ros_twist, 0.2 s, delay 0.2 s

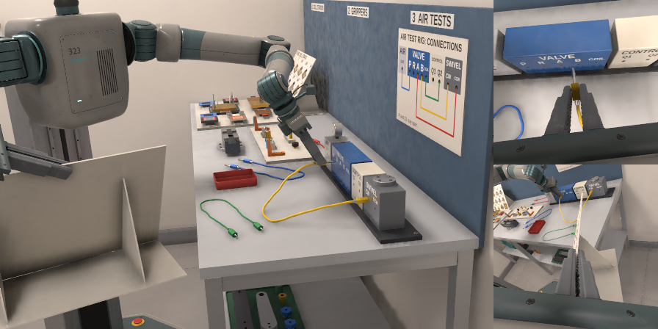R 524 -425 1163, 14 86 -49, 76 -41 -50, 3. L 633 350 967, 35 36 -86, 72 -69 0, 15. Base. Camera 1332 -977 1450, -56 77 -31, 82 57 -6

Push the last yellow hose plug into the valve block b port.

right_twist: {linear: {x: 0.000, y: 0.000, z: 0.000}, angular: {x: 0.00, y: 0.00, z: 0.00}}
right_gripper: {position: 0.000}
left_twist: {linear: {x: 0.005, y: -0.001, z: -0.021}, angular: {x: 0.00, y: 0.00, z: 0.00}}
left_gripper: {position: 0.000}
cmd_vel: {linear: {x: 0.000, y: 0.000}, angular: {z: 0.00}}
